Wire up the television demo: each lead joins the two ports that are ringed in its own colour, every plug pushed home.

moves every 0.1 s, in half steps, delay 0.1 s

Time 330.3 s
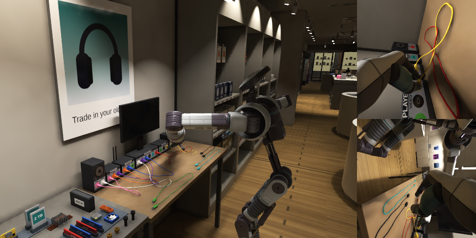C514 R607680794426567493499488401016t521533653i523584655m509554592e746600811 L483702776436566540457513411001t520458654i529429657m509444579e496605637

L508500494496500502500t506482495i497517494
Lt506485496i497515495
L500500500498500501500i500515495
L500500500i502515496
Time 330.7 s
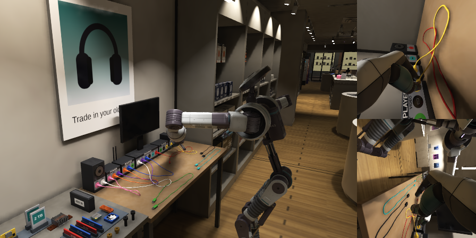C514 R608680794426566493499488401016t521533653i523584655m509554592e746600811 L484702775435566539457511410003t520459655i524428657m509444579e496603638

hold
hold
Lt502484496
hold
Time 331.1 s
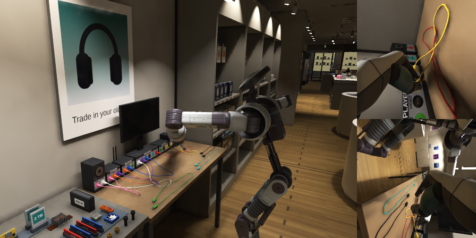C514 R608680794426566493499488401016t521533653i523584655m509554592e746600811 L484702775435566539457510410003t522459655i524427657m509444579e496602638

L497498503503500501500
L494496507506502499500
L494498507506502499500
L496498506t501484496i503517495
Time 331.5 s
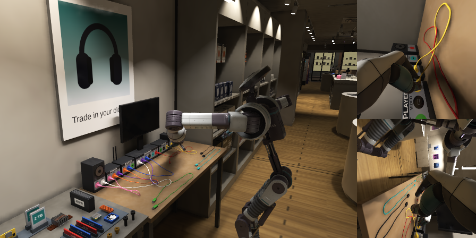C514 R608680794426567493499488401016t521533653i523584655m509554592e746600811 L483701776436565541456513411003t521459655i524427657m509444579e496606637

L499500503
L497500497
L493500494
L496500500
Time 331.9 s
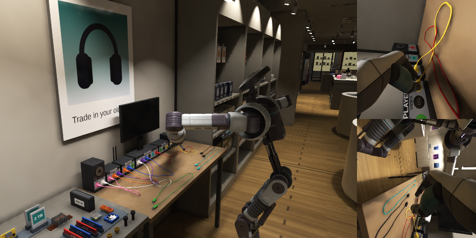C514 R608680794426566493499488401016t521533653i523584655m509554592e746600811 L483701776435564541456513411003t518459655i524428657m509444579e496606636

L501500506
L502500506
L497500499
L494500496
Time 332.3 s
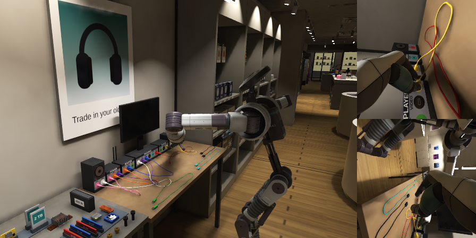C514 R608680794426566493499488401016t521533653i523584655m509554592e746600811 L483701777436564541456513411003t518459655i524428657m509444579e496606637

L496500502
L501498506t502483495i502515495
L497498503
L493500499
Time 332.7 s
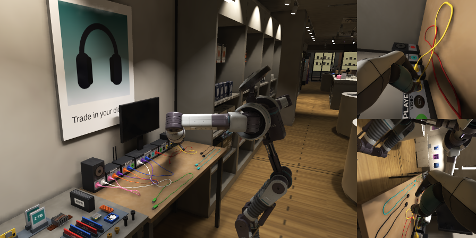C514 R608680794426567493499488401016t521533653i523584655m509554592e746600811 L482701777436564541456513411003t518459655i524428657m509444579e496606637

Lt502482495i502517495
L497500503t503480494i503520493
L497500508t504478493i504522492e500494511
L495500504t504476492i504524491
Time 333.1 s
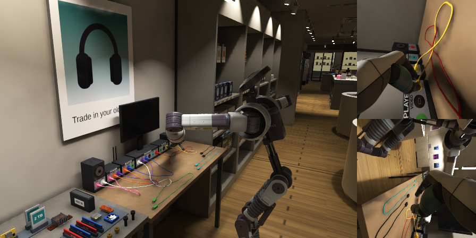C514 R608680794426566493499488401016t521533653i523584655m509554592e746600811 L482701777436564541456513411002t517459654i524429657m509444579e496607637

L492500497t505473491i504525490
L491502500506500498500
L491502504510500493500
L495504504510500493500t510479494i493519492
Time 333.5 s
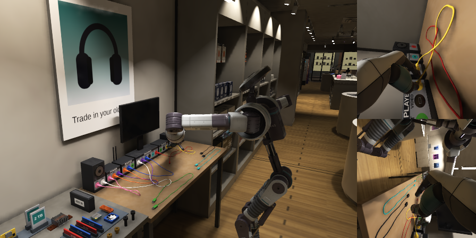C514 R608680794426566493499488401016t521533653i523584655m509554592e746600811 L481701777436564543457516411000t512453652i537434656m509444579e496607636

Lt512480494i491519492
hold
L494498502498500501500i500523490
Lt513475493
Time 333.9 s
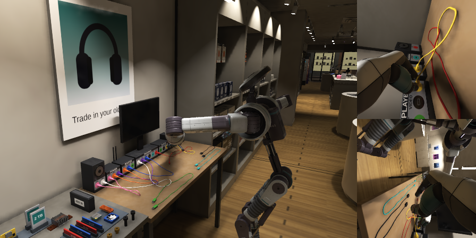C514 R608680794426566493499488401016t521533653i523584655m509554592e746600811 L482701777438565545457520412000t510457653i525431656m509444579e496613633

L492500501499500503500
Lt510475493i498520492
hold
hold
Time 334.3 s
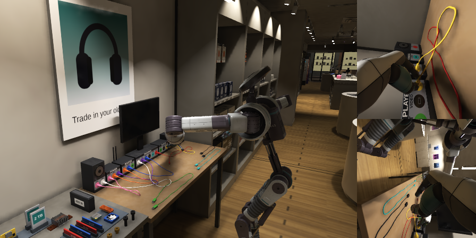C514 R608680794426566493499488401016t521533653i523584655m509554592e746600811 L481701777438564544456519412000t510457653i527432656m509444579e496611633

L494502502i504523491
hold
Lt510475492
L498504501498500501500i496519492
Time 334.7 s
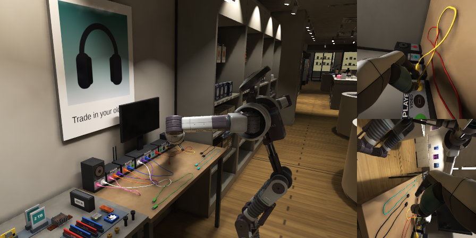C514 R608680794426566493499488401016t521533653i523584655m509554592e746600811 L481701777437564544457518412000t510454653i533434656m509444579e496611633

hold
Lt515480494i495521491
hold
hold
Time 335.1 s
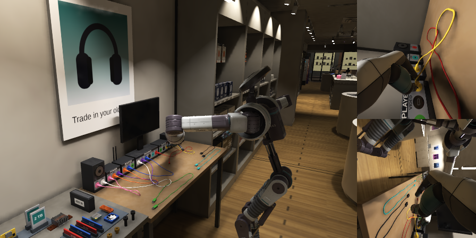C514 R608680794426566493499488401016t521533653i523584655m509554592e746600811 L482701777438565544456518412000t506457652i524432655m509444579e496611634

L496500502
L497500503
L497500503t514475493
hold
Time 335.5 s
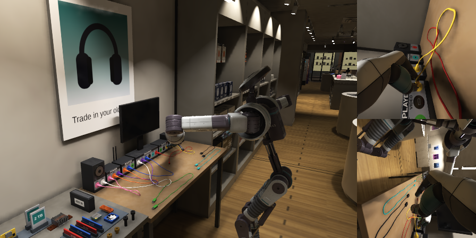C514 R608680794426566493499488401016t521533653i523584655m509554592e746600811 L482701777437565544456518412000t507457652i524432656m509444579e496610634

hold
L494504502499498503500t515465488i506531486
L493506503495498504500t515460484i507536482
L490506507490498507500t515459483i507537481
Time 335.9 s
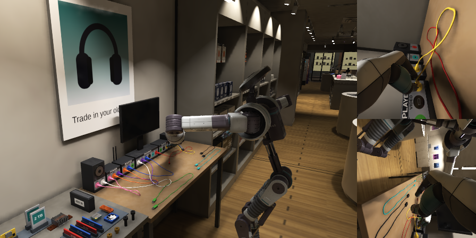C514 R608680794426566493499488401016t521533653i523584655m509554592e746600811 L482701777437564543457517411000t506457652i525433655m509444579e496610635

L489504509486498508500t516460485
L483504507493498505500i505533483
L483500505511500495500t525469489
L488504498518500490500t513484493i501507496
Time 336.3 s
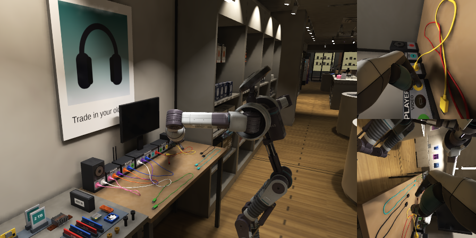C514 R608681794426566492499488401016t521533653i523584655m509554592e746600811 L480702779434564539457511410000t512435645i529458645m509442578e496604641

L490500498506500498500i502508495
L493496503493500505500
L495498509
L491502510
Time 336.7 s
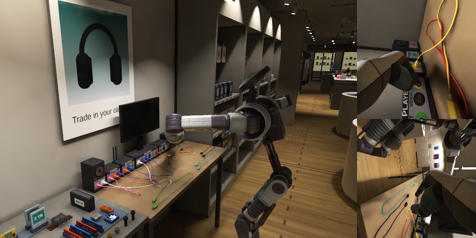C514 R608680794426566493499488401016t521533653i523584655m509554592e746600811 L478702779435564541457514411000t513435645i529458645m509442578e496608638

L486502508t511485493i502508495
L482502508t510490496i501503498m500501498
L479502511t509497499i500496502m500499497
Lt508505502i500490505
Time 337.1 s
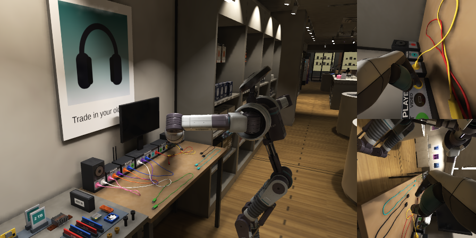C514 R608680793426566493499488401016t521533653i523584655m509554592e746600811 L478702779435564541457514411000t514434644i529457645m509442577e496609638

L484502509t507512505i499484507m500499497
L488502507t505518508i499478509m500501498
Li499478508m500503502
Lt505517509i500479508m500503506
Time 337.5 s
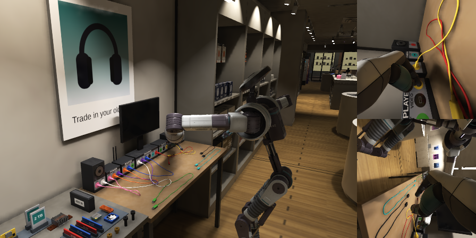C514 R608680794426566493499488401016t521533653i523584655m509554592e746600811 L478701779435564542457514411000t514436645i529453647m509442575e496609638

Lt504513507i501485505m500503508
Lt503516507i501483507
L496504502500500500500i501484507m500501505
Lt502516506i502484507m500501505
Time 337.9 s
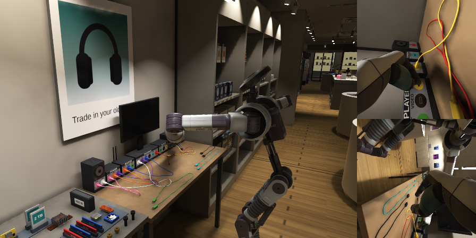C514 R608680794426566493499488401016t521533653i523584655m509554592e746600811 L479701779435564542457514411000t515436647i529450647m509445580e496609638

Lt501516505
Li502490504
Li502491504
L500500500500500500500t500512504
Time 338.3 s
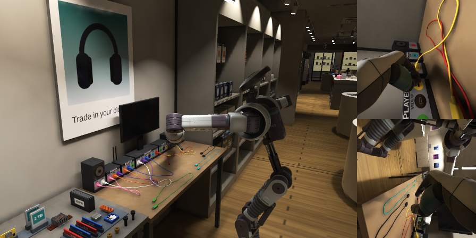C514 R608680794426566493499488401016t521533653i523584655m509554592e746600811 L479701779435563542456514411000t515441648i530441651m509446585e496609638

Lt500511503
Lt500505501i499500500
Lt501502501i498501500
L500500500t502501501i497502500
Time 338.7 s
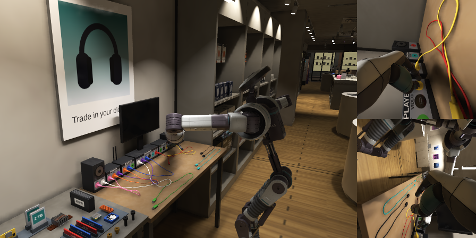C514 R607680794426566493499488401016t521533653i523584655m509554592e746600811 L479701779435563542456514411000t516450651i531434654m509446585e496609638

Lt503500501
Li498502500
Lt502499500
L498500501i500501499
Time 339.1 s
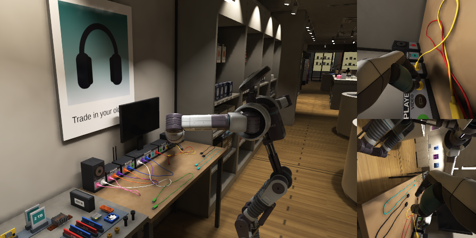C514 R607680794426567493499488401016t521533653i523584655m509554592e746600811 L479701779435563542456514411000t518451652i528436655m509446585e496609638

L490502502t501504501i500496500m500500502
L482504503497498499500t501512501i499487501m500500506
L482504503t500517501i498482501m500500507
Lt500520502i498484500m500500506
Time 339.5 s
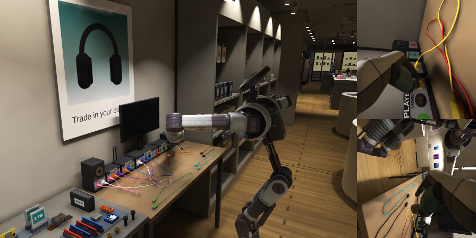C514 R608680794426566493499488401016t521533653i523584655m509554592e746600811 L478701779435564541457513411000t522451651i528429655m509446589e496608638

L488510503500500500500t498521502i497490499
Lt499517502i497493500
Lt498513501i496494501
Li496494501
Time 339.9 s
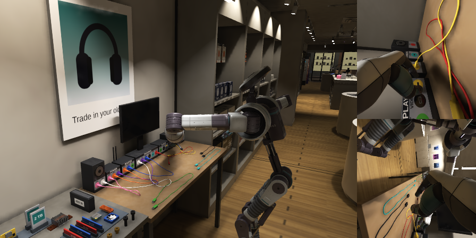C514 R608680794426566493499488401016t521533653i523584655m509554592e746600811 L478702779436564541457513411019t522472653i525419654m509446593e496609639

Lt499498500i497496501
L490496502t501484498i499504499m500500498
L506484493t502472495i501515496m500501496
L521474484t503464489i504527490
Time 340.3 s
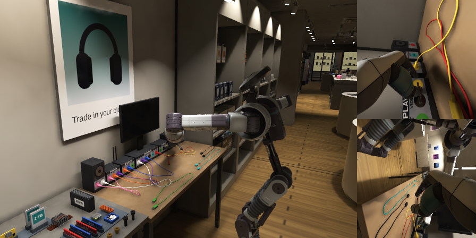C514 R608680794426566493499488401016t521533653i523584655m509554592e746600811 L478701779435564541456513411013t522467653i524420654m509446592e496608638

L536474478t502476492i503521493m500500496
L532476479t498517504i497484504m500499503
L521486489i497483505m500500503e500480496
Lm500500503
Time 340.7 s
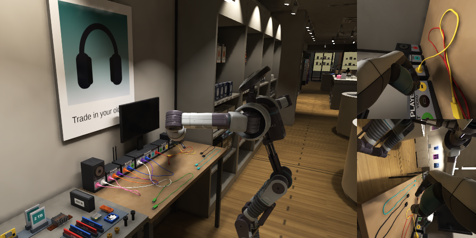C514 R608680794426566493499488401016t521533653i523584655m509554592e746600811 L484696775435564541457514411000t522454650i525428652m509446590e495603635

Lm500499502
hold
hold
hold
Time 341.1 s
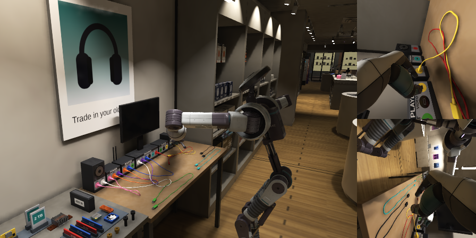C514 R607680794426567493499488401016t521533653i523584655m509554592e746600811 L485696775435564541457513411016t521467653i523417655m509445593e496602635

L500498500
L500498500
hold
hold
L509486492499494498500
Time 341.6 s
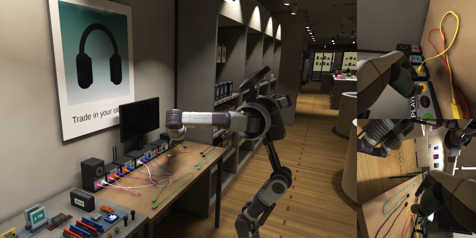C514 R608680794426566493499488401016t521533653i523584655m509554592e746600811 L485696775435564541457513411016t521468653i523417655m509445593e496602635

L516472482498484496500
L516468476498472496500
L510478474496462495500e505456526
L502488475495456493500e505464537
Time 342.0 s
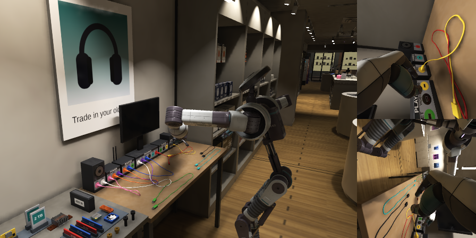C514 R607680794426566493499488401016t521533653i523584655m509554592e746600811 L487691772432566533468514406016t521468653i523417655m509445593e496596636

L496492476496452491500e505476537
L494498476496452491500e505490537
L492496477497452493500e506494539
L492500477499452492500e505502537
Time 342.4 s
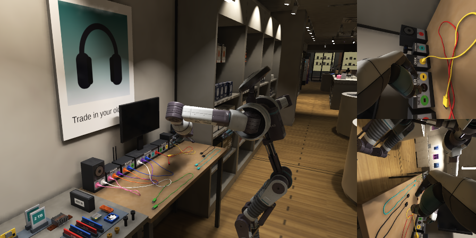C514 R607680794426566493499488401016t521533653i523584655m509554592e746600811 L486689765430571505505512401016t521468653i523417655m509445593e497591644

L490502476499450492500e505508537
L489504479499450494500e504512535
L489506479501452493500e504516535
L488508481501458493500e504516529
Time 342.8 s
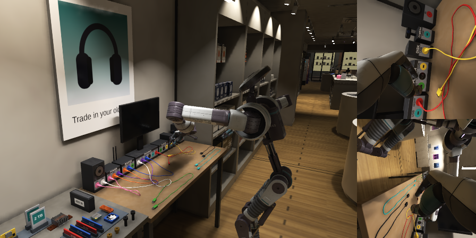C514 R608680794426566493499488401016t521533653i523584655m509554592e746600811 L485690759435574484536511407016t521468653i523417655m509445593e498592649

L490508482502464495500e504516524
L492512486501472497500
L496518491501480497500
L498512496499488498500
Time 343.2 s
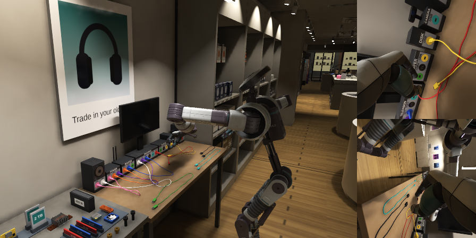C514 R608680794426567493499488401016t521533653i523584655m509554592e746600811 L483692754445577468561510421016t521468653i523417655m509445593e498597655

hold
hold
hold
L500514500496506506500t500499500i500501500
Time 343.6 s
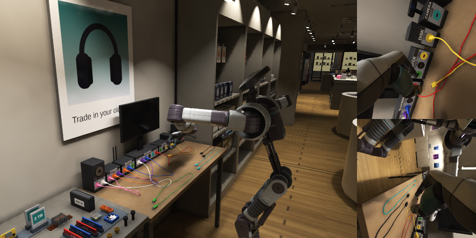C514 R608680794426566493499488401016t521533653i523584655m509554592e746600811 L483693754447578466564510424016t521468653i523417655m509445593e499598655

L498530501492512512500
L500546500489514516500e505518526
L501550502490514517500e506518530
L501552502493512514500e507526525
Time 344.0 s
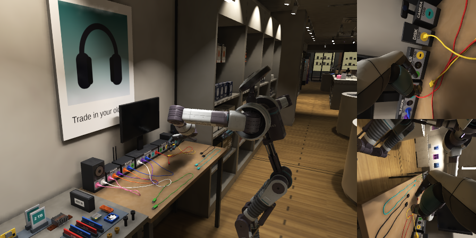C514 R608681794426567493499488401016t521533653i523584655m509554592e746600811 L482700754438571466556510418015t521467653i523418655m509445593e500601660

L498546501495508509500e505528517
L499544498e504528514
L500536500e504524509
L500526500e502518506
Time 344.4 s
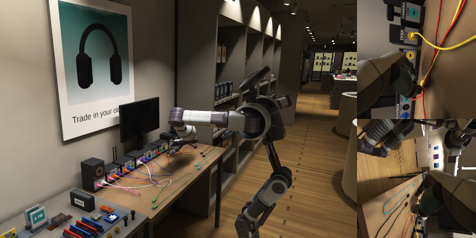C514 R608680794426567493499488401016t521533653i523584655m509554592e746600811 L482709754432566467552510415015t521467653i523418655m509445593e501607663

L500518500
Lt503500500
L499508498t506502501
Lt507502501
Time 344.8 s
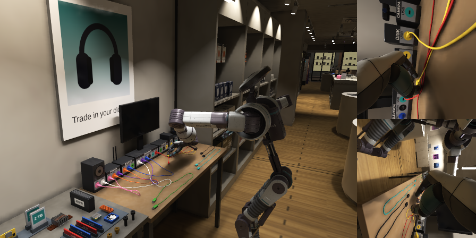C514 R608680794426566493499488401016t521533653i523584655m509554592e746600811 L482712754432566467552510415013t516465652i523418655m509445593e501608664

Lt508503502
Lt509503502
Lt510504502
Lt511504501
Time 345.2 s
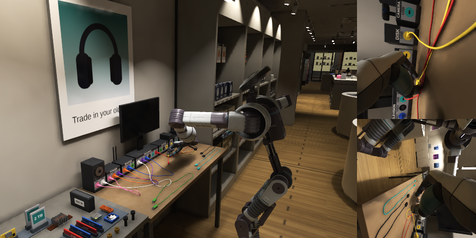C514 R608680794426566493499488401016t521533653i523584655m509554592e746600811 L482712754432566466552510415013t517464653i523418655m509445593e501608664

Lt507499501i500502500
Lt505496500i501505500
hold
L497508499t505495500i501505500
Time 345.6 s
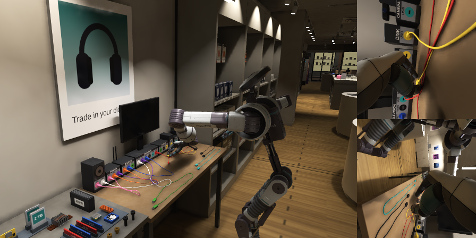C514 R608680794426566493499488401016t521533653i523584655m509554592e746600811 L482712754432566466552510415010t517463653i523420655m509445593e501608664

Li500505500
hold
Lt505495500i501505500
Li501505500
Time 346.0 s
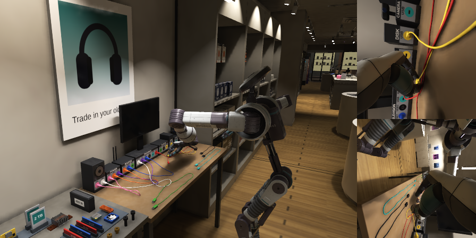C514 R608680794426566493499488401016t521533653i523584655m509554592e746600811 L482712754432566466552510415006t517461653i524425655m509445593e501608664

Lt505495500i501506500
Lt505494499i501506498m500500499
Lt505487497i502513496m500500496
Lt506480495i503519493
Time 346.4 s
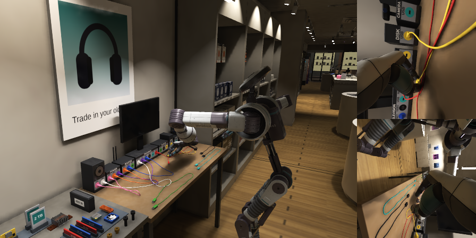C514 R608680794426566493499488401016t521533653i523584655m509554592e746600811 L482712754432566467552510415004t517460653i524427656m509445593e501608664

Lm500500496
Lm500500496
Lt506482495m500500496
Lm500500496
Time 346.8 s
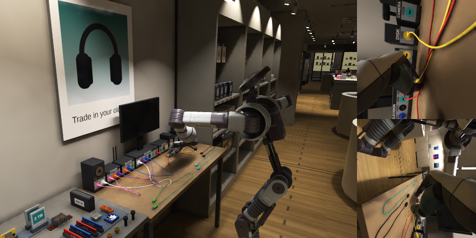C514 R608680794426566493499488401016t521533653i523584655m509554592e746600811 L482712754432566467552511415002t517458653i524428655m509445587e501608664

Lm500500496
L499504498
L499488498m500500496
L499470498500500500500
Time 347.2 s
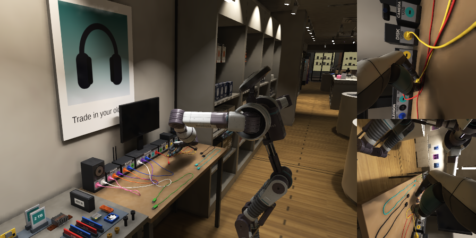C514 R608680794426566493499488401016t521533653i523584655m509554592e746600811 L482712754432566467552510415002t517458653i524428655m509445583e501608663

L498458501t505484496i503516495m500500497e497470493
L500462500t504489498i502511497m500499497e498470496
L502478499t504491498i501510497
Li501510497
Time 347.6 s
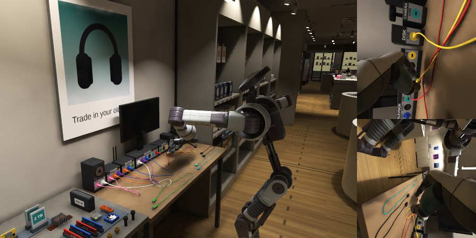C514 R608680794426566493499488401016t521533653i523584655m509554592e746600811 L482704754432566467551511415003t518459654i525427656m509444579e500602662

hold
hold
hold
hold
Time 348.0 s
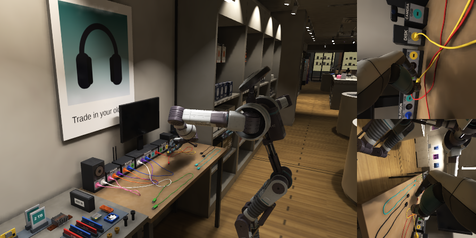C514 R607680794426566493499488401016t521533653i523584655m509554592e746600811 L482704754432566467552511415003t519459654i524427656m509444578e500602662

L500502500
hold
hold
hold
L506500504500510500500
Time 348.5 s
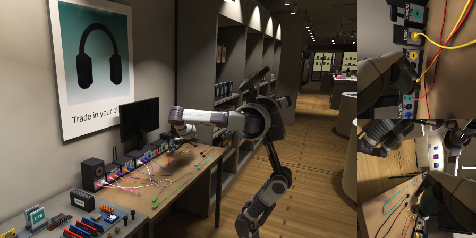C514 R608680794426566493499488401016t521533653i523584655m509554592e746600811 L482704754432566467552511415003t519459654i524427656m509444578e500602662

L511498510500522500500
L513494516499534503500e490504461
L515492520499544503500t502490497i502511497e488508446
L513492520501550502500t502488497i502513496e486504438
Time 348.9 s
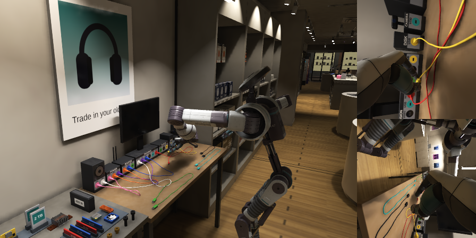C514 R608680794426566493499488401016t521533653i523584655m509554592e746600811 L484703757427565480535510407003t519459654i524427656m509444578e498603655

L515490524501556502500t502486496i502514495e486510428
L514494527501558502500t502485496i502516495
L510492528502558504500t503483495i503517494
L505492531502556504500t504481494i503519493
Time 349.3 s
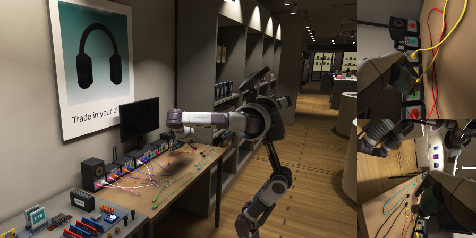C514 R608680794426566493499488401016t521533653i523584655m509554592e746600811 L487702763423564506501510400003t519459653i524428655m509444578e496603645

L500496530501552502500e497496462
L493500529501546502500e499502472
L486502528502538499500e499512478
L480506524502526499500e499520487
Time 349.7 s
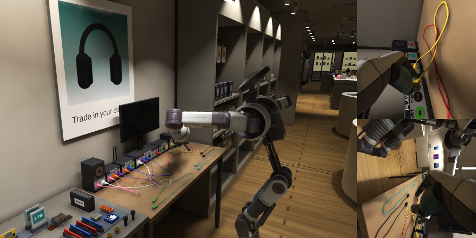C514 R608680794426566493499488401016t521533653i523584655m509554592e746600811 L487701772430562536461510408002t518459653i524428655m509444578e496603637

L476508521500516500500e499522494
L484504513e499516498
Lt503487497i502513496e499506498
Lt503491498i502509497
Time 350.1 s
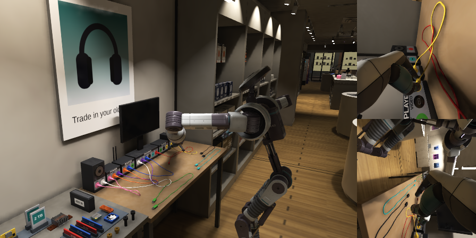C514 R607680794426567493499488401016t521533653i523584655m509554592e746600811 L483702776434562543452510413002t518459653i524428655m509444578e496606636

hold
hold
hold
L498502501502500499500t502489497i501511497
